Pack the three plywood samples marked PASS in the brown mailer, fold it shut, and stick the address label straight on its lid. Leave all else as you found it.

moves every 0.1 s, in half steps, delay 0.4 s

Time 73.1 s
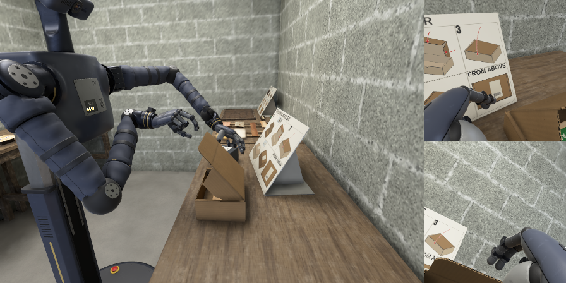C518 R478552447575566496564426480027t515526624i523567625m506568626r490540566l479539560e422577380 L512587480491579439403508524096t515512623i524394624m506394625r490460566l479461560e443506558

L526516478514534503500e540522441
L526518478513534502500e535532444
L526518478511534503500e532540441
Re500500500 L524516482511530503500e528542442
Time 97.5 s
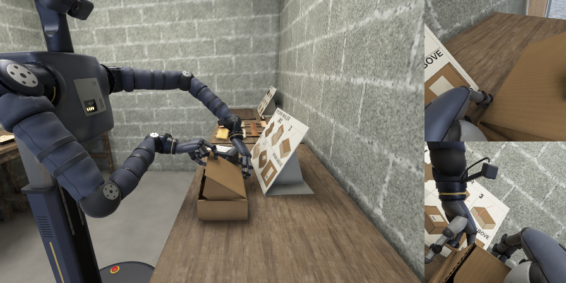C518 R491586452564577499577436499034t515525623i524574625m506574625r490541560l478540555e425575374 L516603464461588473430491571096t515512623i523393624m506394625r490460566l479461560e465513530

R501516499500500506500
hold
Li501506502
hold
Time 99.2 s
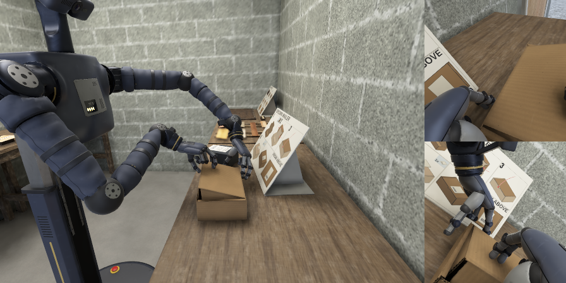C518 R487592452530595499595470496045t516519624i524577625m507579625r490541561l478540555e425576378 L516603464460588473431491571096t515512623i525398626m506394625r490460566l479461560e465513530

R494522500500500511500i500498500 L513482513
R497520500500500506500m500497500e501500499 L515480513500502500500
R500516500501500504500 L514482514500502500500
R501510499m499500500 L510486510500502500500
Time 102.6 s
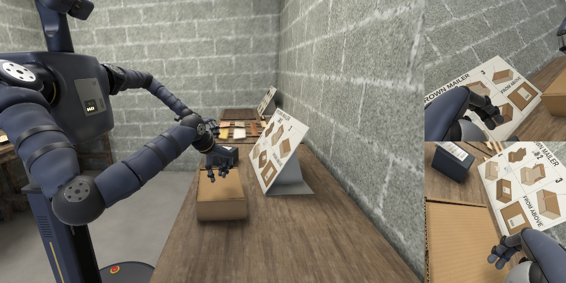C518 R499587422502600501566498575030t515524625i524570625m506569626r490540566l478539559e432558345 L494583520543578454434561543023t515472624i523434626m506434626r490460566l479461560e402511577

R522494456499462501500 L466520539493492482500
R522494456500464500500 L477512522497496489500
R522494459500468500500 L489506508
R517494466500470500500 L496504501499500499500
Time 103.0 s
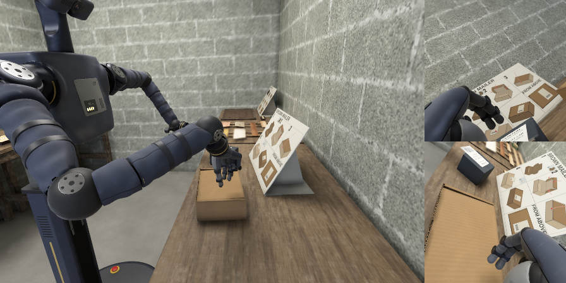C518 R504585412501600501542499591030t515524625i524570625m506569626r490540566l478539559e434552342 L482588537566561456447579531024t515472624i523434626m506433626r490460566l479461560e400512578

R513496476499478501500
R507498485499488501500
R503500492500494500500
hold
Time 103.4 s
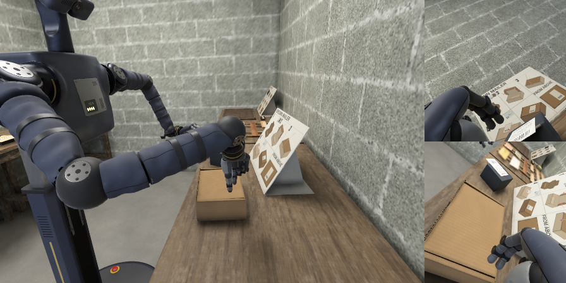C518 R509584402501600500516500599030t515524625i524570625m506569626r490540566l478539559e439547343 L477590543573554458454584527024t515472624i523434626m506433626r490460566l479461560e401515577

hold
hold
L506504497
L511510494
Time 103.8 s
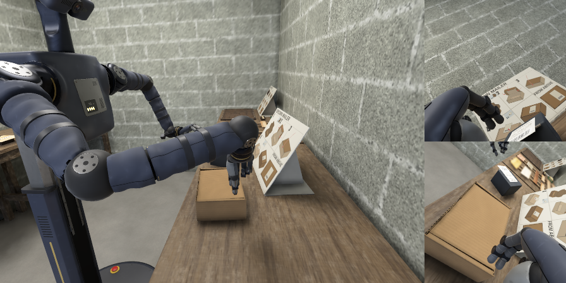C518 R511584399500600500504500600030t515524625i524570625m506569626r490540566l478539559e442545344 L477591543573553457454585526024t515472624i523434626m506433626r490460566l479461560e401515577

L518518490
R500500500 L524526485
L530530482
L533526482
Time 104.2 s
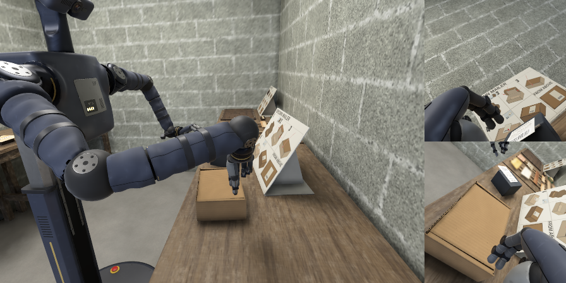C518 R511584398500600500504500600030t515524625i524570625m506569626r490540566l478539559e442545344 L477591543573553457454585526024t515472624i523434626m506433626r490460566l479461560e401516577

L531518481
L528510483
L526504486
L520502489t500496500i500506500m500505500
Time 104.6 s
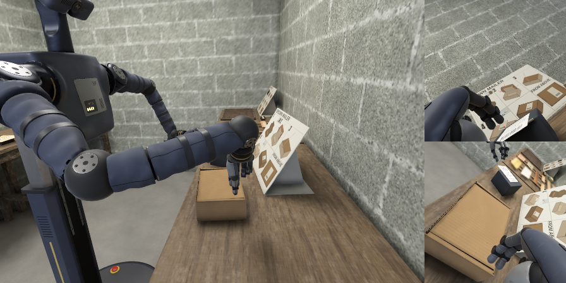C518 R511584398500600500504500600030t515524625i524570625m506569626r490540566l478539559e442545344 L482596540573553457454585526024t515472624i523434626m506433626r490460566l479461560e405522575

L513500490t500495500
L507500496t500495500i500507500m500506500
L503500497t500495500i500507500m500506500
Lt500496500i500507500m500506500
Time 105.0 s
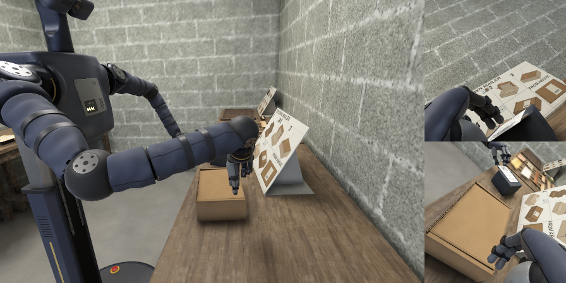C518 R511584398500600500504500600030t515524625i524570625m506569626r490540566l478539559e442545344 L489599536573553457454585526024t515472624i523434626m506433626r490460566l479461560e408527574

Lt500496500i500508499m500506500
Lt500495500m500506500
Lt500495500i500502499m500505500
L500500500m500501499
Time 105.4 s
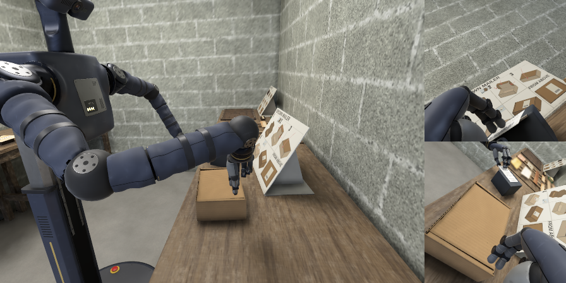C518 R511584399500600500504500600030t515524625i524570625m506569626r490540566l478539559e442545344 L491600535573553457454585526010t515467624i524442626m506440626r490460566l479461560e409528573

Lt501486495i498508497m499507496r500500498l500500498
Lt502475489i496514494m499513492r500500497
Lt504468483i495519491m499519489r500500497l501500497
Lt504472485i495520491r500500497
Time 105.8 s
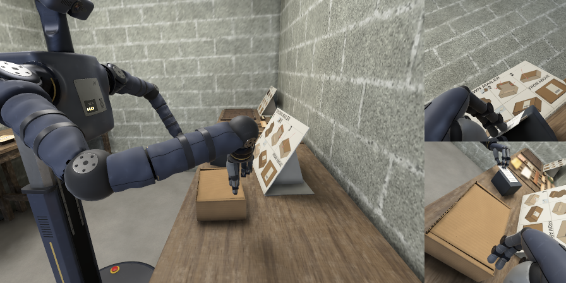C518 R511584399500600500504500600030t515524625i524570625m506569626r490540566l478539559e442545344 L491599535573553457454585526003t515465625i524447626m506446626r490460566l479461560e409527573

Lt504473486r500500497l501499497
Lr500500497
Lr500500497l500500498
L500504503501500501500m500517490r500500497l500500498
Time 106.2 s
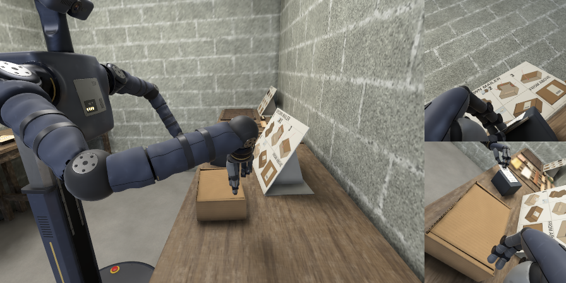C518 R511583398500600500504500600030t515524625i524570625m506569626r490540566l478539559e442545344 L491599535574552457455585526000t515458623i523447626m506446626r490460564l479461558e409527573

L497500503
L494490506499500499500i496518491r500499498l500499498
L490480507499500496500
L484470510499498496500
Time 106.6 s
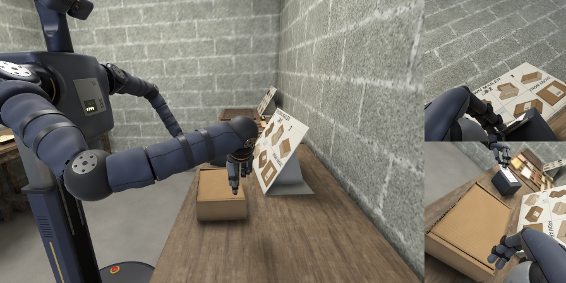C518 R511583398500600500504500600030t515524625i524570625m506569626r490540566l478539559e442545344 L491598535574552457455585526000t515459623i523448626m505447625r490460560l479460555e409527573

L483462508497498494500r500499499l500499499
L484458510496500493500
L486458508
L484458504497500497500t504474487r499499499
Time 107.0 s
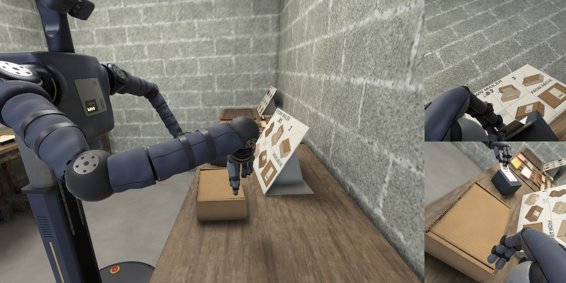C518 R511584398500600500504500600030t515524625i524570625m506569626r490540566l478539559e442545344 L491597535574551456456586525000t515458623i523449625m506448625r490460558l479460553e408526574

L484456498499498496500
L487460481499496496500
L495464460499494499500
L502470436499492499500
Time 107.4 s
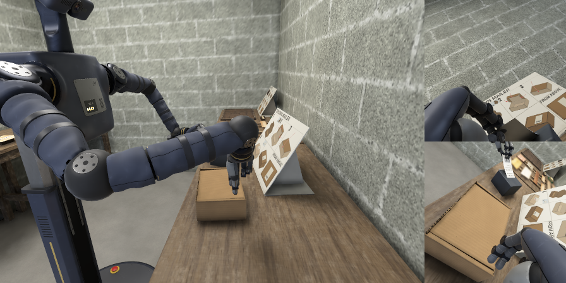C518 R511583399500600500504500600030t515524625i524570625m506569626r490540566l478539559e442545344 L487588537577547456460589523000t515458623i523449625m506448625r490459557l478459551e404519576

L508474417500490500500
L511476403500488500500
L512476398500486500500
L512480398500484503500e534538489
